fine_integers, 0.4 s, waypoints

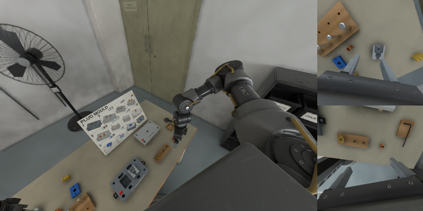R 380 -299 147, 0 0 -100, 72 -69 0, 110. L 393 488 98, -1 0 -100, 39 92 0, 60. Base. Camera 123 -36 770, 65 -33 -69, -45 -89 0
38047,-29933,14749,28892,12335,-14,11000,39326,48763,9824,-6215,-30695,37,5981,0,0,0

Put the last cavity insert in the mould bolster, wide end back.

38071,-29956,14762,28941,12356,30,11000,39618,52080,5977,-3836,-31231,7,5981,-3,3,8
